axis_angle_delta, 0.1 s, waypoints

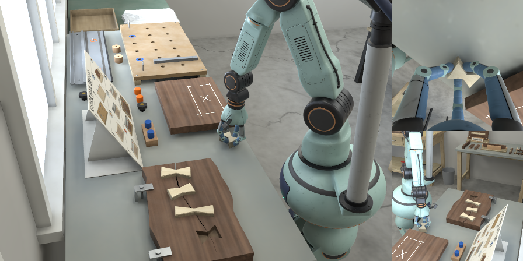R 241 -145 27, -1 0 -100, 64 -77 0, 21, tips 0 -17 145, 16 10 146, -17 11 146. Base. Camera 297 1058 916, 5 -81 -58, -100 -9 3

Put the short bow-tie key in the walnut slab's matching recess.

position: 0.0 0.3 4.1; rotation: -0.10 -0.04 -0.99 0.8; gripper: 0.7; thumb: 0.0 2.1 -1.2; index: -2.7 -1.6 -1.9; middle: 2.7 -1.6 -1.8
base: 0.0 0.0 0.0
